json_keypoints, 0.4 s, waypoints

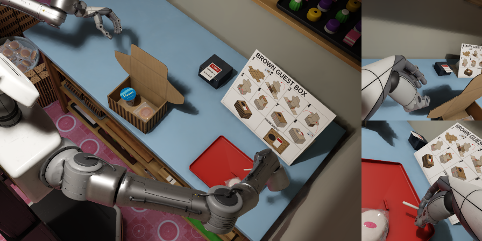R 654 -540 855, 2 2 -100, 79 61 3, 0, tips 19 44 122, 20 59 123, 7 48 70, -11 46 62. L 622 241 1064, 0 -71 -71, -100 0 1, 27, tips 15 -29 134, 25 -72 135, 6 -73 135, -11 -73 131. Base. Camera -54 -621 2213, 42 29 -86, 67 -74 8
{"right": {"points": [651.6, -542.6, 975.0, 646.6, -546.1, 854.7, 662.4, -533.8, 855.4], "thumb": [18.6, 44.0, 122.2], "index": [19.8, 58.5, 123.4], "middle": [7.2, 48.0, 69.8], "ring": [-10.8, 45.6, 61.6]}, "left": {"points": [622.1, 326.0, 1148.4, 598.0, 241.1, 1063.8, 645.0, 241.1, 1063.5], "thumb": [15.1, -29.2, 134.1], "index": [25.3, -72.2, 135.3], "middle": [6.4, -72.7, 135.4], "ring": [-10.8, -73.1, 131.3]}, "base": [0.0, 0.0, 0.000]}

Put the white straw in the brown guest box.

{"right": {"points": [637.8, -395.9, 1031.3, 606.7, -405.5, 915.3, 624.0, -396.1, 911.7], "thumb": [18.5, 48.8, 120.2], "index": [20.3, 55.0, 121.9], "middle": [7.2, 48.1, 69.8], "ring": [-10.8, 45.6, 61.5]}, "left": {"points": [622.4, 326.9, 1148.0, 598.1, 241.9, 1063.5, 645.7, 241.9, 1063.1], "thumb": [14.8, -29.0, 134.1], "index": [24.9, -72.8, 135.2], "middle": [6.4, -72.1, 135.4]}, "base": [0.0, -0.1, 0.000]}
